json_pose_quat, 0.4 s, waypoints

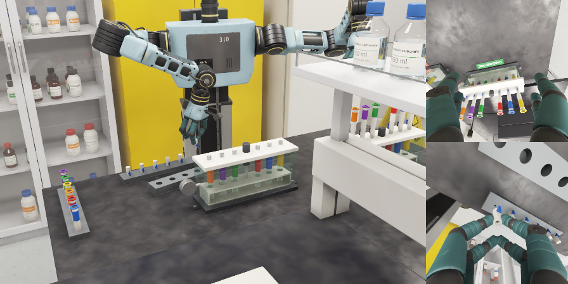R 293 -117 97, -13 -22 -97, 77 -63 4, 6, tips 18 -10 130, 19 12 131, -19 5 127, -19 -5 127. L 340 461 293, 26 0 -97, 0 100 0, 112, tips 19 66 131, 19 -66 131, -19 -66 131, -19 66 131. Base. Camera 1608 -273 615, -91 16 -38, 18 98 -3
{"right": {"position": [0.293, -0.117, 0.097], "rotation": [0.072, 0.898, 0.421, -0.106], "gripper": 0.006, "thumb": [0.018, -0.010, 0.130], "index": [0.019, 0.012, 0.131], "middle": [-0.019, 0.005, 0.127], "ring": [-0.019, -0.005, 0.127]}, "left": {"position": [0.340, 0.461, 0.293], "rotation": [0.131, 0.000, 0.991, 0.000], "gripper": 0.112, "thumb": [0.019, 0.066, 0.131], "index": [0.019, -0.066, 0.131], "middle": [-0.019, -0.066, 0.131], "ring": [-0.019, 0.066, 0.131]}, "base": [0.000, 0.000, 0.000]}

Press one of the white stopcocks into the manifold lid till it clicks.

{"right": {"position": [0.343, -0.077, 0.126], "rotation": [0.100, 0.749, 0.650, -0.083], "gripper": 0.000, "thumb": [0.018, 0.013, 0.117], "index": [0.019, -0.026, 0.104], "middle": [-0.019, -0.022, 0.108], "ring": [-0.019, 0.022, 0.107]}, "left": {"position": [0.340, 0.462, 0.292]}}
